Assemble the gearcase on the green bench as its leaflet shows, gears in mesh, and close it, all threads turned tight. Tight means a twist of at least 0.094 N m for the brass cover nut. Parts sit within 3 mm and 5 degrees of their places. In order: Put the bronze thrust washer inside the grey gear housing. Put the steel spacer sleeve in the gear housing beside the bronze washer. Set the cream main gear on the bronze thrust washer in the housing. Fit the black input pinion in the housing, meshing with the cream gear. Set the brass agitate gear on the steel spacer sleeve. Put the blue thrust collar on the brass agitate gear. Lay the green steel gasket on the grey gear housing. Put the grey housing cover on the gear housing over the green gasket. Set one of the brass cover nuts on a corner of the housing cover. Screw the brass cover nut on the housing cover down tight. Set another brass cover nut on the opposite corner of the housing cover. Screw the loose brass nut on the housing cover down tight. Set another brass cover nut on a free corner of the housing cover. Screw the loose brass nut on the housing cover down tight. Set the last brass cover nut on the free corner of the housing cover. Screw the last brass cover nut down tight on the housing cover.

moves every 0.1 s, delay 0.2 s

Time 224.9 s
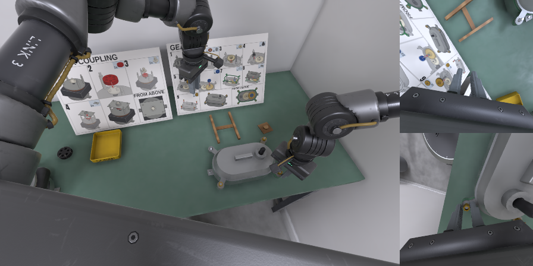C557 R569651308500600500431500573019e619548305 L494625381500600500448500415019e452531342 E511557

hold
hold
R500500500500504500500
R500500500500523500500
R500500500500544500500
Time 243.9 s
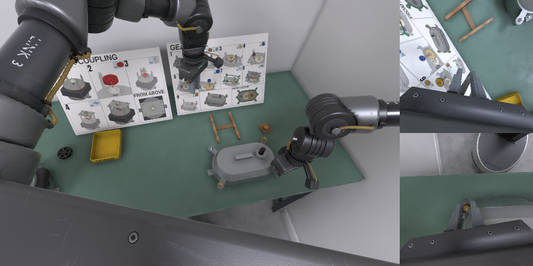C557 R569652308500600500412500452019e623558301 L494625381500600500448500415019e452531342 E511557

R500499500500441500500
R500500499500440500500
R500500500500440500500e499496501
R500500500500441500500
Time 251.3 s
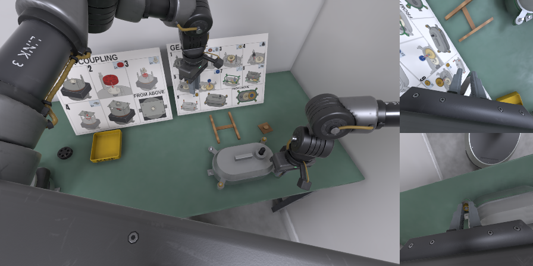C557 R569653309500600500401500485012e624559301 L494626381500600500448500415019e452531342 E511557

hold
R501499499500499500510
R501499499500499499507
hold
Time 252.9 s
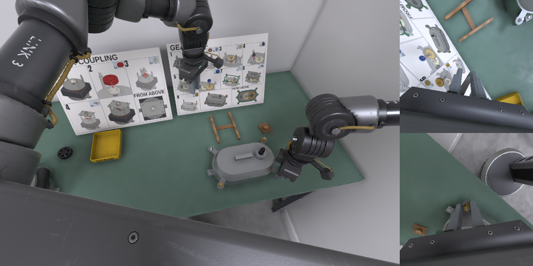C557 R569652309500600501462501407019e623557302 L494625381500600500448500415019e452531342 E511557

R500500500500448500500e498494502
R500500500500451500500
R500500500500467500500
hold
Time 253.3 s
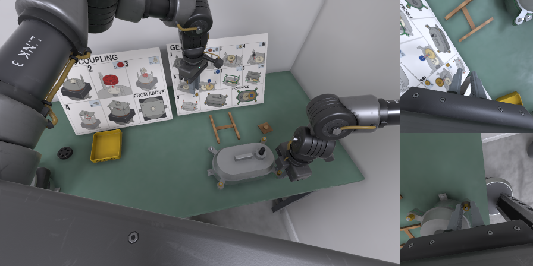C557 R569652309500600500531501405019e623556302 L494625381500600500448500415019e452531342 E511557

hold
hold
R500499500500500500481
hold
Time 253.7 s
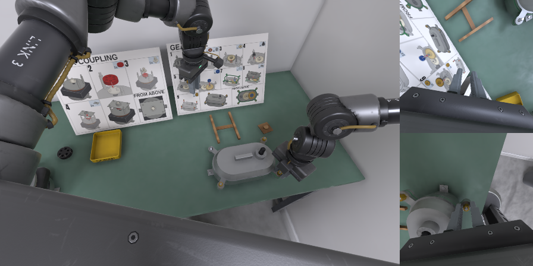C557 R569652309500600500557501418019e623555302 L494625381500600500448500415019e452531342 E511557

hold
hold
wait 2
R500500499500502500500
R500500499500512500500
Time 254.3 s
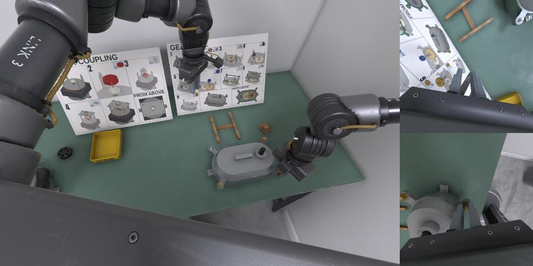C557 R569652309500600500557501418012e623555302 L494625381500600500448500415019e452531342 E511557

R500500499500523500500
R500500499500529500500
R500500500500530500500
R500500500500530500500
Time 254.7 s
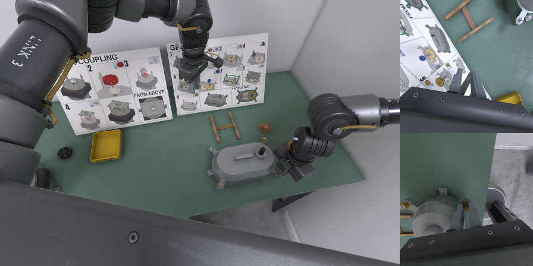C557 R569652308500600500539501408012e623555302 L494625381500600500448500415019e452531342 E511557

R500500500500529500500
R500500500500519500500
R500500500500508500500
hold
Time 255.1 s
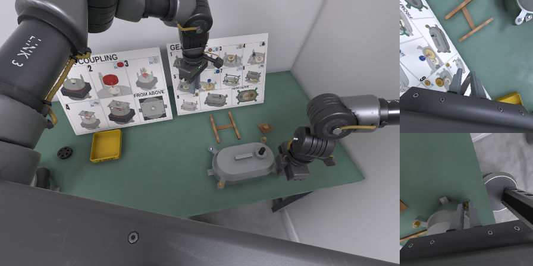C557 R569652309500600501501501400012e623556302 L494625381500600500448500415019e452531342 E511557

hold
R500500500500511500500
R500500500500523500500e498499501
R500500500500530500500
R500500500500530500500
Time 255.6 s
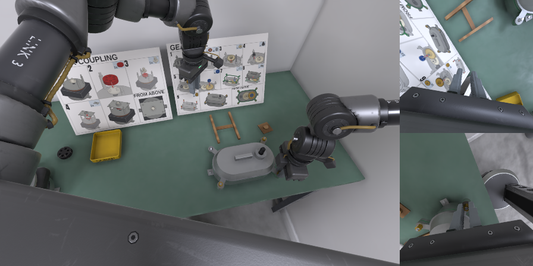C557 R569652309500600501494501400012e623557302 L494625381500600500448500415019e452531342 E511557

R500500500500530500500
R500500500500528500500
R500500500500519500500
hold
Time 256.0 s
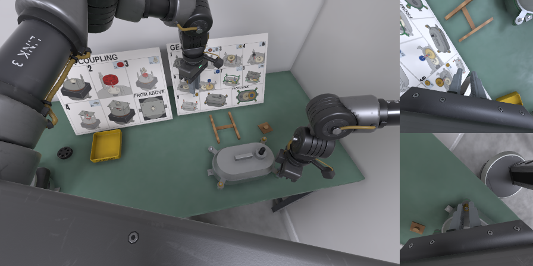C557 R569652308500600501455500411012e623557302 L494625381500600500448500415019e452531342 E511557

hold
hold
R500500501500512500500
R500500501500523500500
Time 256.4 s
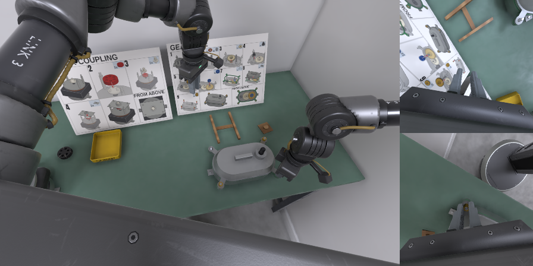C557 R569652308500600500440500420012e623558301 L494625381500600500448500415019e452531342 E511557

R500500501500530500500e498499501
R500500501500530500500
R500500501500531500500
R500500501500529500500
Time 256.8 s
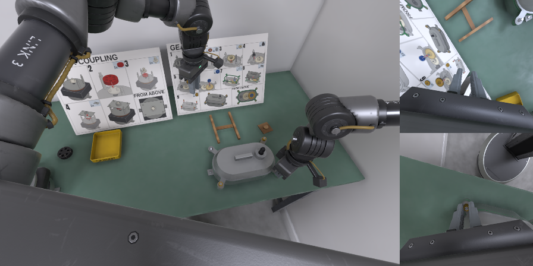C557 R569652309500600500420500440012e623558302 L494625381500600500448500415019e452531342 E511557

R500500501500519500500
R500500501500509500500
hold
hold
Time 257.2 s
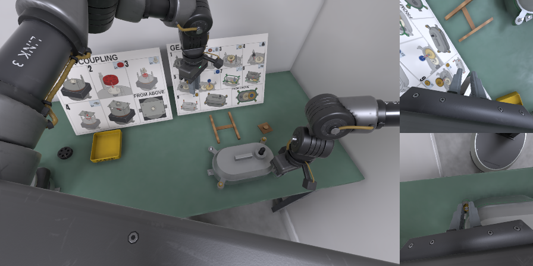C557 R569652308500600500405500469012e623559302 L494626381500600500448500415019e452531342 E511557

R501500501500513500500
R501500501500524500500
R501500501500521500500
hold
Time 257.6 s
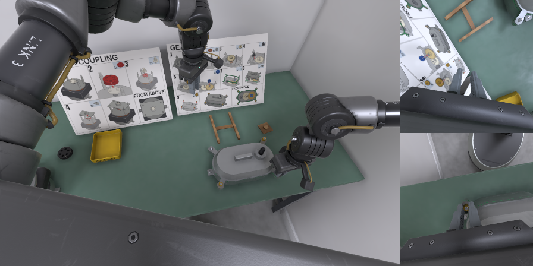C557 R569652308500600500402500479012e623559301 L494626381500600500448500415019e452531342 E511557

hold
hold
R501500501500500500510
R501500501500500499507
hold
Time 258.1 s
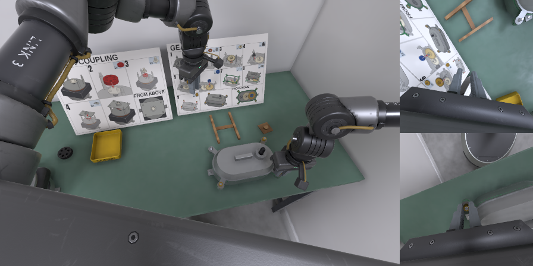C557 R569652308500600500400500492012e624559301 L494626381500600500448500415019e452531342 E511557

hold
hold
hold
R499499499500488500500
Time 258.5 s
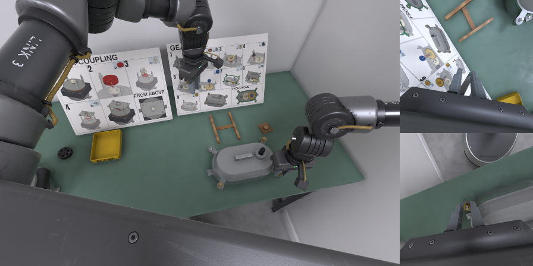C557 R569653308501600500400501493019e623559301 L494626381500600500448500415019e452531342 E511557

R499500500500468500500e500495502
R500500500500452500500
R500500500500445500500
R500499500500444500500
R500500500500443500500e500495501
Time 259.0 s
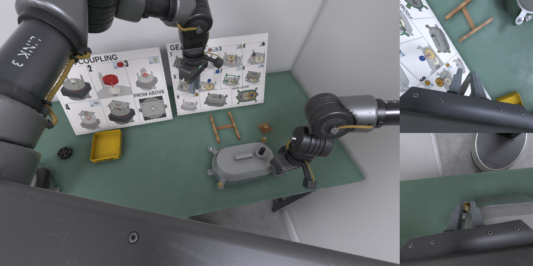C557 R569652308501600500413501450019e623558302 L494625381500600500448500415019e452531342 E511557

R500500500500443500500
R500500500500444500500
R500500500500444500500
R500500500500444500500e500495501
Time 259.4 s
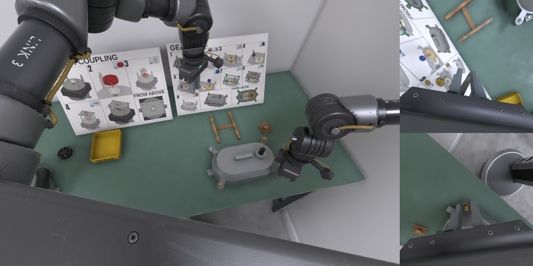C557 R569652309501600500464501407019e623557302 L494625381500600500448500415019e452531342 E511557

R500500499500444500500
R499500499500444500500
R499499500500444500500
R500499500500444500500
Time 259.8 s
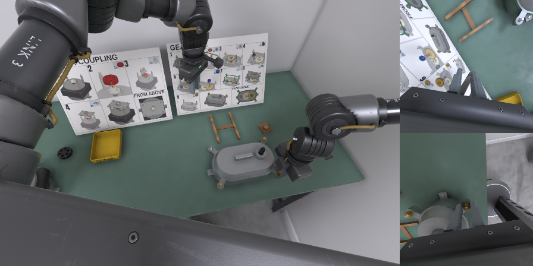C557 R569652309500600501537501407019e623555302 L494625381500600500448500415019e452531342 E511557

R500500500500444500500e499493502
R500500500500444500500
R500500500500443500500
R500500500500443500500
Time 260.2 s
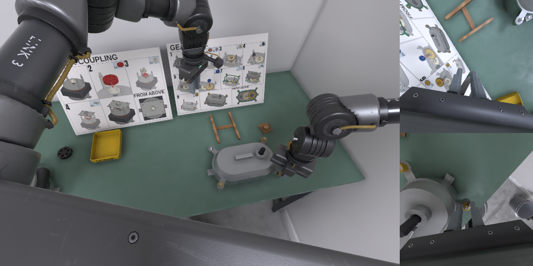C557 R569652308500600500591500458019e622554302 L494625381500600500448500415019e452531342 E511557

R500500500500444500500
R500500500500444500500e498495502
R500500500500443500500
R500499500500443500500
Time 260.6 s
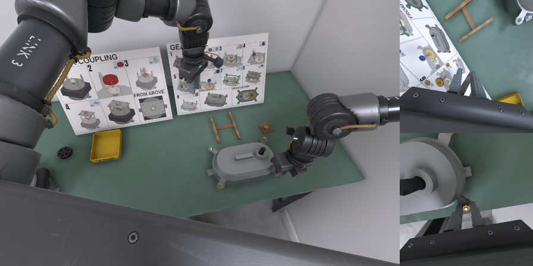C557 R569652309500600500595500533019e622553303 L494625381500600500448500415019e452531342 E511557

R500499499500456500500
R500500499500475500500
hold
hold
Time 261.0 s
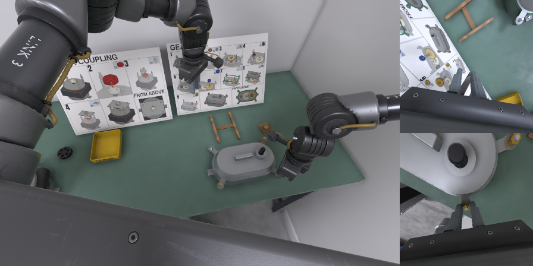C557 R569652308500600500550500587019e621551304 L494625381500600500448500415019e452531342 E511557

hold
R500500500500500500481
hold
hold
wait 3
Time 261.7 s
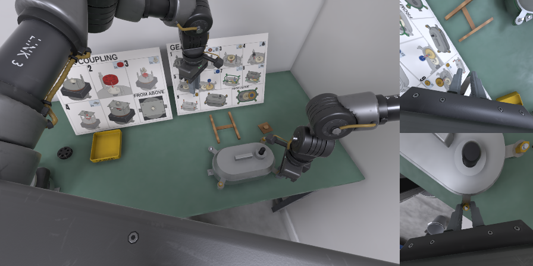C557 R569652308500600500543500590019e621551304 L494625381500600500448500415019e452531342 E511557

hold
hold
R500499500500502500500
R500499500500512500500
R500499500500523500500
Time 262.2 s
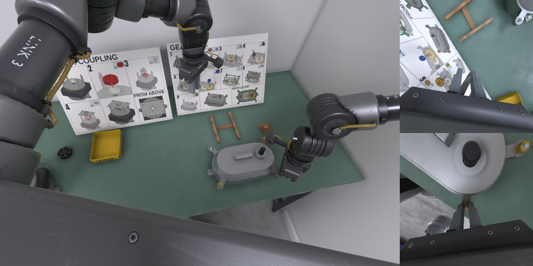C557 R569652308500600500543500590012e621551304 L494625381500600500448500415019e452531342 E511557

R500499500500529500500e501498500
R500499500500530500500
R500499500500530500500
R500499501500529500500
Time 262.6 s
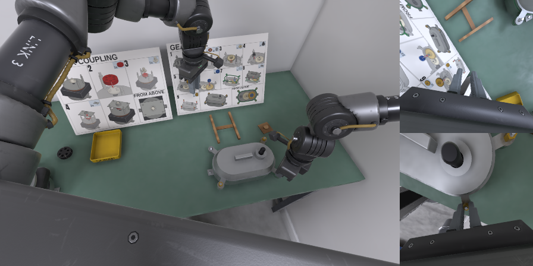C557 R569652308500600500564501577012e621552303 L494625381500600500448500415019e452531342 E511557

R500499501500519500500
hold
hold
hold
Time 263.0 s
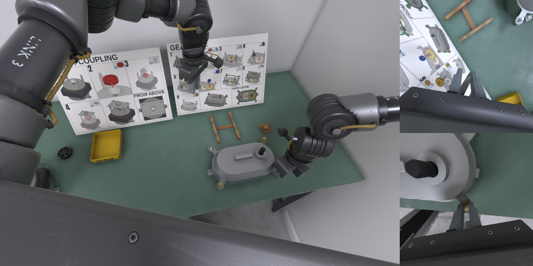C557 R569652308499600500588501548012e622553303 L494625381500600500448500415019e452531342 E511557

R500499501500511500500
R500499501500523500500
R500499501500530500500
R500499501501530500500
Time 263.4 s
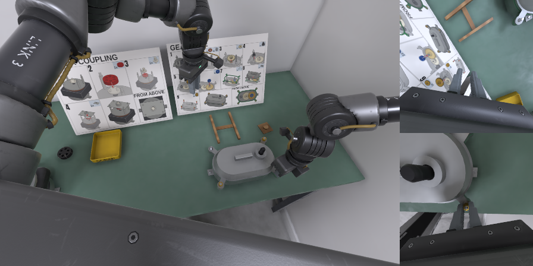C557 R569652308499600499592501540012e622553303 L494625381500600500448500415019e452531342 E511557

R500499501501530500500e500499500
R500499501500528500500
R500499501500519500500
hold
